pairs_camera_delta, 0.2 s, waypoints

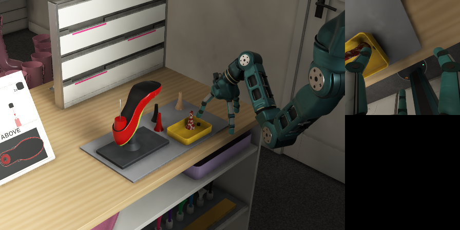R 177 10 1930, -5 85 52, 97 15 -17, 148, tips 0 -84 153, 73 42 153, -72 41 153. Base. Camera 1955, 5 -86 -52

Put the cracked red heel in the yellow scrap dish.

position x=+0 y=+13 z=+9 rotation rx=+0.0 ry=+0.1 rz=+0.1 thumb thumb_x=+0 thumb_y=-1 thumb_z=+0 index index_x=+1 index_y=+1 index_z=+0 middle middle_x=-2 middle_y=+1 middle_z=-1 | base forward=+0 left=+0 turn_left=+0.0
